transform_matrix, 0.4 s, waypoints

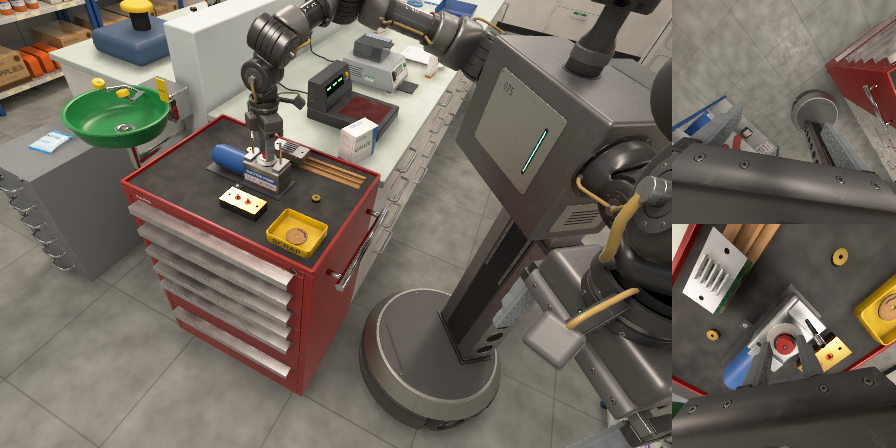R 615 -247 997, 0 0 -100, -31 95 0, 34. L 420 478 1256, 0 0 -100, 0 -100 0, 110. Camera 664 564 1576, -22 -66 -72, -97 21 10
right matrix: -0.951 -0.310 -0.003 0.615 -0.310 0.951 0.002 -0.247 0.002 0.003 -1.000 0.997; gripper: 0.034
left matrix: 1.000 0.001 0.000 0.420 0.001 -1.000 0.000 0.478 0.000 0.000 -1.000 1.256; gripper: 0.110

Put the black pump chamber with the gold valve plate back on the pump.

right matrix: -0.951 -0.309 -0.001 0.622 -0.309 0.951 0.001 -0.237 0.000 0.001 -1.000 1.021
left matrix: 1.000 0.000 0.000 0.420 0.000 -1.000 -0.001 0.478 0.000 0.001 -1.000 1.256
